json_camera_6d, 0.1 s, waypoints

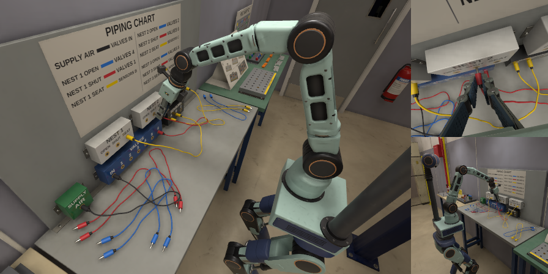R -183 -98 857, -45 53 72, 42 -59 69, 13. Base. Camera 696, 8 -74 -67
{"arm": {"position": [-0.183, -0.098, 0.857], "rotation": [-0.787, -0.616, -0.041, 0.422, -0.586, 0.692], "gripper": 0.013}, "base": [0.000, 0.000, 0.000]}

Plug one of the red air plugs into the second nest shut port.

{"arm": {"position": [-0.190, -0.101, 0.860], "rotation": [-0.786, -0.617, -0.043, 0.421, -0.585, 0.693], "gripper": 0.000}, "base": [0.000, 0.000, 0.000]}
